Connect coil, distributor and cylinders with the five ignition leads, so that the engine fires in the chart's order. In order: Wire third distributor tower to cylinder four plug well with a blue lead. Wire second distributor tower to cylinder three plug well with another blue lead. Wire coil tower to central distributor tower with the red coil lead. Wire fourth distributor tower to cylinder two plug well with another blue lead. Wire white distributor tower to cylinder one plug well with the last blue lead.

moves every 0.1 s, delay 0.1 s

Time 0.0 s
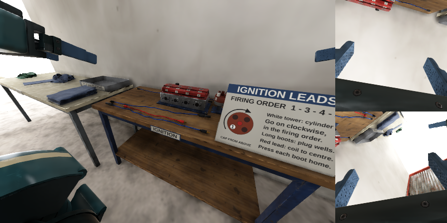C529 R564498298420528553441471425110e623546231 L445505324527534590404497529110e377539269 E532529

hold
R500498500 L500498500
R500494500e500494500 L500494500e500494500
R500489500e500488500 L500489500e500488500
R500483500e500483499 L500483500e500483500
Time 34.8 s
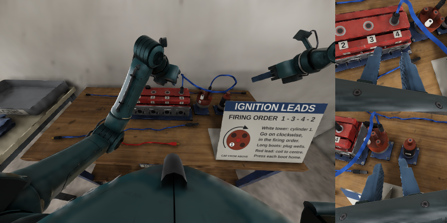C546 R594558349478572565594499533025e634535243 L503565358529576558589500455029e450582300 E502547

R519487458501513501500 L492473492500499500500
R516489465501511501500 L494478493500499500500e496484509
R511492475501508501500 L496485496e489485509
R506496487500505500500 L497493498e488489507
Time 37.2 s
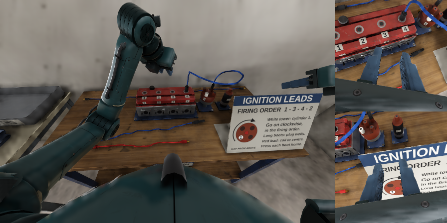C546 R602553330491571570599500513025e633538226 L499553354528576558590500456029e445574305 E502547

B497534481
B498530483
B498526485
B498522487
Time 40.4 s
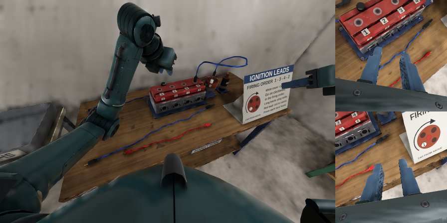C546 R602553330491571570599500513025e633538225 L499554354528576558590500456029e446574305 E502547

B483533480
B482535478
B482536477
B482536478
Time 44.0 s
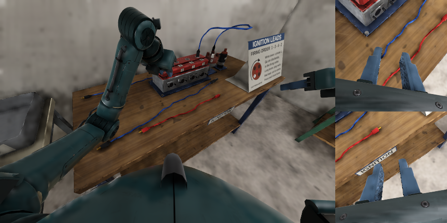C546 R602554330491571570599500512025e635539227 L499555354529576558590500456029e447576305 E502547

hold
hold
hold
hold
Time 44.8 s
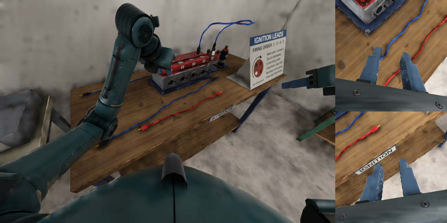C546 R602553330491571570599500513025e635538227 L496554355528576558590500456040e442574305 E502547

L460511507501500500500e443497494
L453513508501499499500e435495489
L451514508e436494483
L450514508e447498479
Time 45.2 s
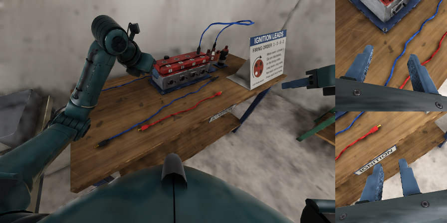C546 R602553330491571570599500513025e635538227 L477559358528575560590500457055e416572301 E502547

L451513508
L451514508501500500500
L450514508501499499500
L450514508
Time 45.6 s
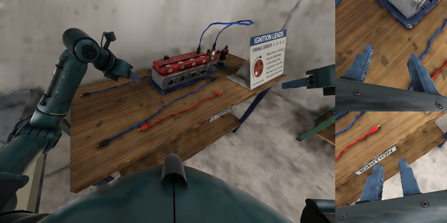C546 R602553330491571570599500513025e635538227 L456565361529574560590500457055e400574290 E502547

L451514509
L451514509501500500500
L451514508e484506477
L451514508501499500500
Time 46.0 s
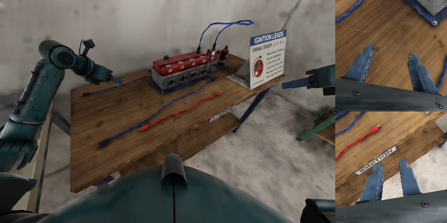C546 R602553330491571570599500513025e635538227 L435571365529574561590500457055e391576279 E502547

L451514508
L450514508501499500500
L451515508
L452516508501499499500
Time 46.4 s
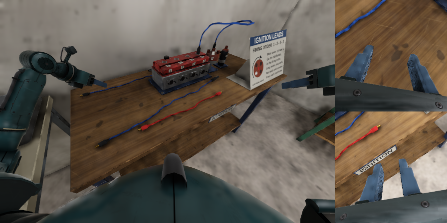C546 R602553330491571570599500513025e635538227 L414577369528573562591500458055e385576272 E502547

L452516508
L452517508
L452518508501499500500
L453519508
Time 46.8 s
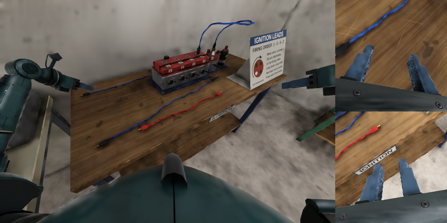C546 R602553330491571570599500513025e635538227 L393584372529572564591500459055e383574269 E502547

L453520507
L455520507501499500500
L458519507
L469514505
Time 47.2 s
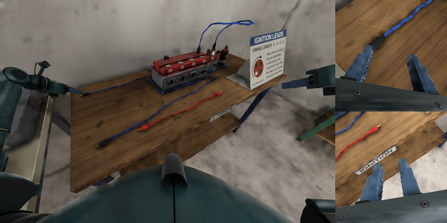C546 R602553330491571570599500513025e635538227 L374593375529571565592500460055e383572271 E502547

L481509503
L491504502
hold
hold
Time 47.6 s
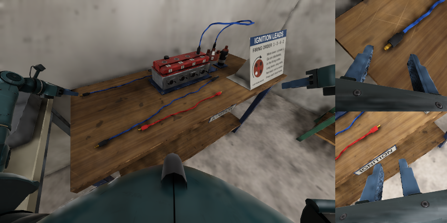C546 R602553330491571570599500513025e635538227 L369595376528571565592500460055e384571274 E502547

hold
L502502504500500500507
L505503508
L509506515
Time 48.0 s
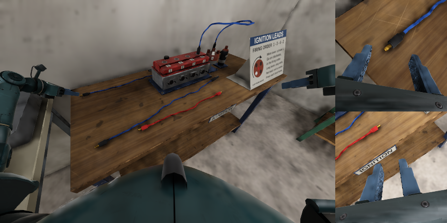C546 R602553330491571570599500513025e635538227 L370596378528571565592500460062e385571275 E502547

L511509521
L513512522
L511514519
R500500500 L506515512
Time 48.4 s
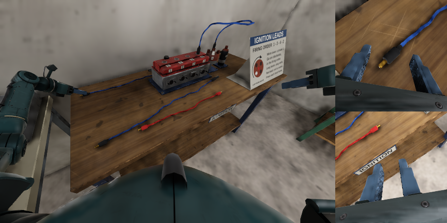C546 R602553330491571570599500512025e635538227 L374600385529571565592500460062e389570281 E502547

L503515507
L501512504
L501507502
L501503501
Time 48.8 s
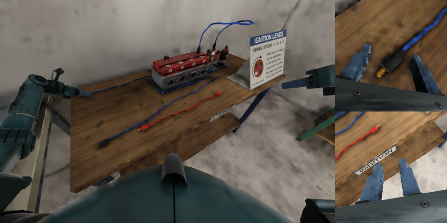C546 R602553330491571570599500513025e635538227 L376606388528571565592500460062e392570285 E502547

hold
L500501500
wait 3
L500500500500500500460
L500500500500500500460
L500500501500500501460
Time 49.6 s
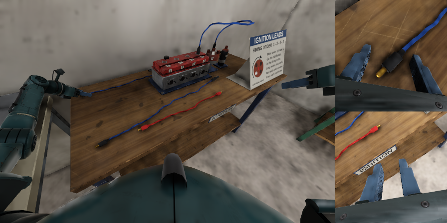C546 R602553330491571570599500513025e635538227 L376606388529571565592499460055e392571285 E502547

L499500501501500501460
L500500501501500500460
L500500500500499500467
hold
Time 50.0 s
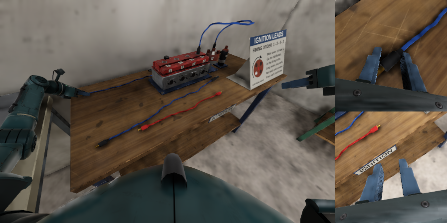C546 R602553330491571570599500513025e635538227 L376606389528570565592500460029e392571285 E502547

L500500500500500500500
L499499500
L499494499
L499486499
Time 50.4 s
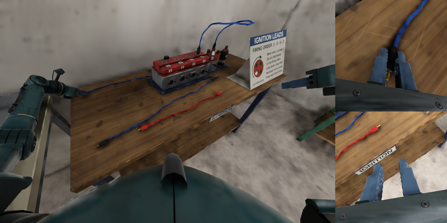C546 R602553330491571570599500513025e635538227 L376606388528570565592500460012e392571285 E502547

L497472498
L495461496
L496455492501498500500
L499455488502496499500
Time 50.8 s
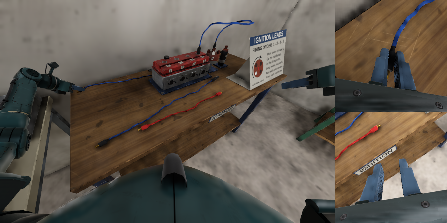C546 R602553330491571570599500513025e635538227 L374593387528570565592500461011e389567283 E502547

L501455484504495498500
L503455482506494498500
L504456480506493498500
L504457480506492498500
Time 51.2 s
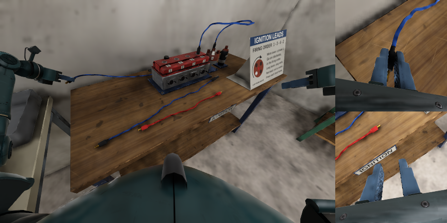C546 R602553330491571570599500513025e635538227 L375573380523565572595501469011e382568274 E502547

L503458480506493498500
L503461481506494498500
L503470486504495498500
L502480491503497499500
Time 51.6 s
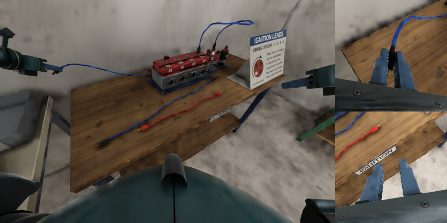C546 R602553330491571570599500513025e635538227 L376556372517559579598501479011e378566268 E502547

L500491496
hold
hold
hold
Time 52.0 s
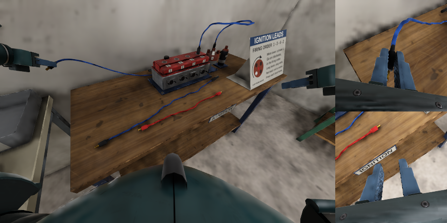C546 R602553330491571570599500513025e635538227 L376552370516557580598501480011e377566267 E502547

hold
hold
L500500500500499499500
hold
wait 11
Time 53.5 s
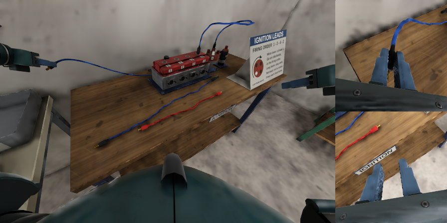C546 R602553330491571570599500513025e635538227 L376552370516557580598500481011e377566267 E502547

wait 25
R500498500 L500498500
R500494500e500494500 L500494500e500493500
R500487500e500486500 L500487500e500486499
R500480500e500479499 L500480500e500480499
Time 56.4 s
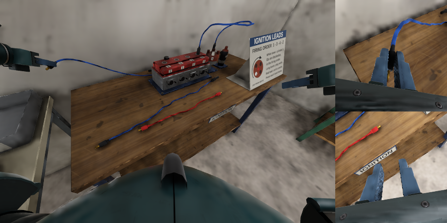C546 R602553330491571570599500513025e635538227 L376552370516557580598500481011e377566267 E502547

R500476500e500477500 L500475500e500477501
R500472500e500477502 L500471500e500474502
R500473500e500477502 L500473500e500475501
R500476500e500477500 L500476500e500477500
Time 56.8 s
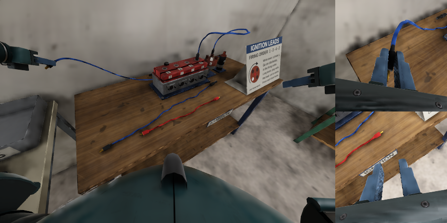C546 R602551330491571570599500513025e635538228 L376551370516557580598500481011e377565267 E502547

R500478500e500477500 L500478500e500478500
R500478500e500478499 L500478500e500478500
R500478500e500478500 L500478500e500478500
R500479500e500478499 L500478500e500478500
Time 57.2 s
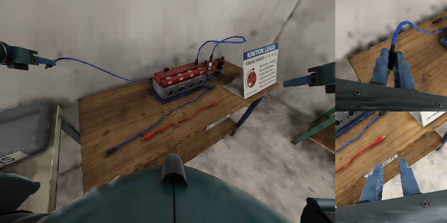C546 R602551330491571570599500513025e635538227 L376551370516557580598500481011e377565267 E502547

R500478500e500478499 L500478500e500478499
R500478500e500477500 L500478500e500478499
R500480500e500478499 L500480500e500479499
R500485500e500479498 L500485500e500482498
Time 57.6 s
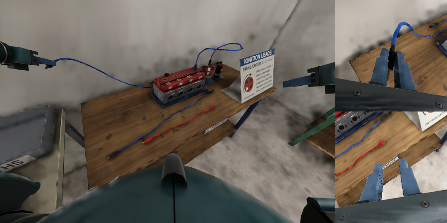C546 R602552330491571570599500513025e635538227 L376551370516557580598500481011e377565267 E502547

R500492500e500488498 L500492500
hold
hold
hold
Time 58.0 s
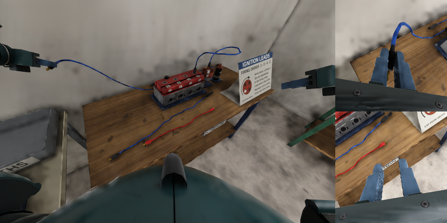C546 R602553330491571570599500512025e635538227 L376552370516557580598500481011e377566267 E502547

hold
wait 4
B501497501
B504493504
B507487508
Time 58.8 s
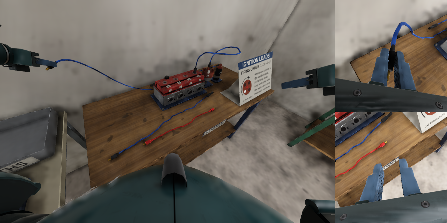C546 R602553330492571570599499513025e635538227 L376552370516557580598500481011e378566267 E502547

B511481512
B513475515
B516471517
B517468519
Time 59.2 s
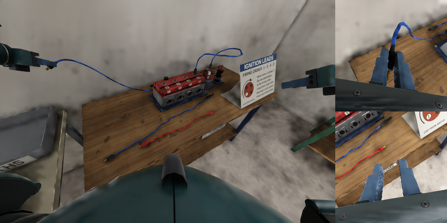C546 R602553330492571570599500512025e635538227 L376552370516557580598500481011e377566267 E502547

B519467520
R500500500 B519465521
B520464522
B519465522
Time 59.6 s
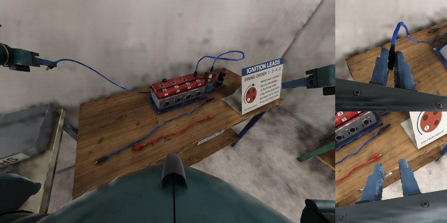C546 R602553330491571570599500513025e635538227 L376552370516557580598500481011e377566267 E502547

B519467520
B517470518
B515473516
B512477514
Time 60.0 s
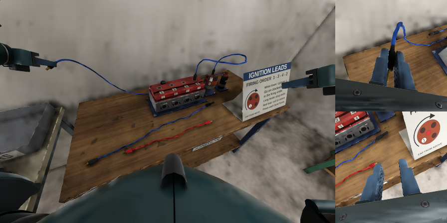C546 R602553330491571570599500513025e635538227 L376552370516557580598500481011e377566267 E502547

B509483510
B506489507
B503495504
B501497502
